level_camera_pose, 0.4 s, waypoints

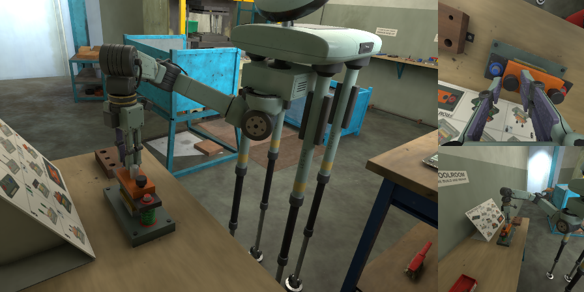R -210 376 654, 0 100 0, 82 0 -57, 32. Base. Camera 523, 3 44 90, 100 -7 0
R447594414500600500582500443032 B500500500

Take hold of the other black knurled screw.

R447595414500600500582500443018
